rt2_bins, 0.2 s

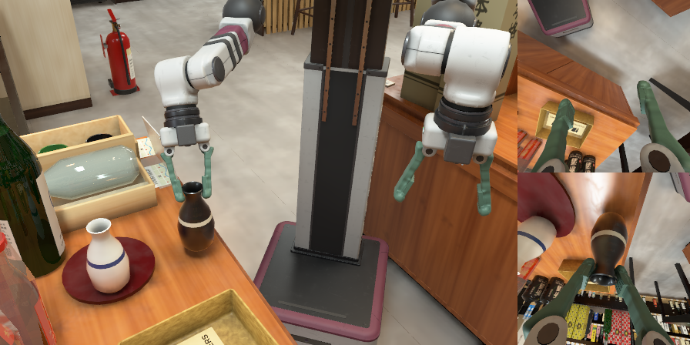R 430 -201 795, 43 26 -87, -51 86 0, 31. L 467 212 896, 0 0 -100, 0 100 0, 100. Camera 1074 118 1307, -80 -24 -55, -29 96 0

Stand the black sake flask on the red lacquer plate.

0 134 114 136 128 128 108 255 128 128 128 128 128 128 0
